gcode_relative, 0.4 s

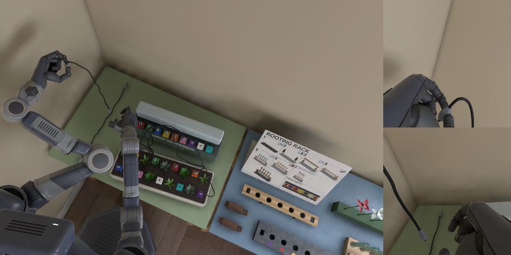R 586 159 213, 8 73 -68, 99 -11 1, 17, tips 17 24 106, 17 69 108, 6 43 74, -10 41 66, -21 39 60. L 573 274 583, 74 -49 -45, -66 -65 -37, 2, tips 18 -35 106, 18 -58 107, 6 -45 63, -10 -43 56, -22 -42 50. Base. Camera 200 -272 1477, 36 7 -93, 40 -91 8

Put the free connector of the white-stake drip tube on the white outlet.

T1 G91 G1 X7.8 Y20.5 Z-10.0
T2 G91 G1 X-0.1 Y0.4 Z0.0 A0.0 B0.0 C0.0 S0.0
